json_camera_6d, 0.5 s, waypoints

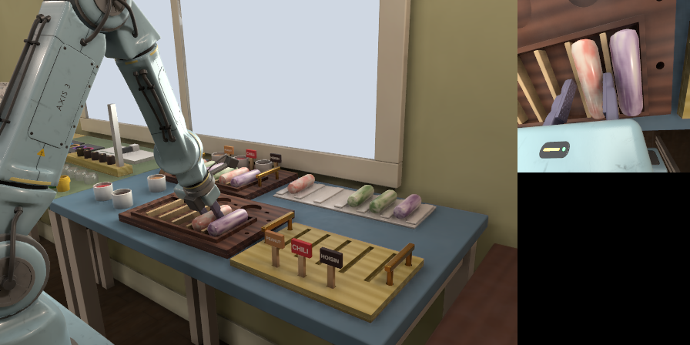R -94 95 965, 34 71 61, 79 14 -60, 43. Base. Camera 415, -5 -96 -29
{"arm": {"position": [-0.094, 0.095, 0.965], "rotation": [0.517, -0.685, 0.513, 0.786, 0.142, -0.602], "gripper": 0.043}, "base": [0.000, 0.000, 0.000]}

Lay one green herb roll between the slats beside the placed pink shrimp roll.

{"arm": {"position": [-0.066, 0.057, 0.962], "rotation": [0.512, -0.689, 0.512, 0.788, 0.141, -0.599], "gripper": 0.043}, "base": [0.000, 0.000, 0.000]}
